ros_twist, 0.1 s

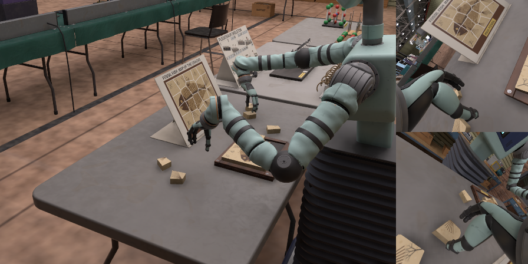R 534 -236 51, -1 0 -100, -75 66 1, 55, tips 12 6 104, 17 73 106, 3 73 105. L 521 304 103, 0 0 -100, -94 34 -1, 56, tips 13 -5 105, 18 -73 105, 3 -74 106. Base. Camera -56 1443 771, 41 -80 -44, -88 -47 2

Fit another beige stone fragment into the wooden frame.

right_twist: {linear: {x: 0.001, y: -0.001, z: 0.004}, angular: {x: 0.01, y: -0.04, z: 0.00}}
right_gripper: {position: 0.055}
right_thumb: {thumb_x: 0.000, thumb_y: 0.000, thumb_z: 0.000}
right_index: {index_x: 0.000, index_y: 0.000, index_z: 0.000}
right_middle: {middle_x: 0.000, middle_y: 0.000, middle_z: 0.000}
left_twist: {linear: {x: 0.000, y: 0.000, z: 0.000}, angular: {x: 0.00, y: 0.00, z: 0.00}}
left_gripper: {position: 0.056}
left_thumb: {thumb_x: 0.000, thumb_y: 0.000, thumb_z: 0.000}
left_index: {index_x: 0.000, index_y: 0.000, index_z: 0.000}
left_middle: {middle_x: 0.000, middle_y: 0.000, middle_z: 0.000}
cmd_vel: {linear: {x: 0.000, y: 0.000}, angular: {z: 0.00}}
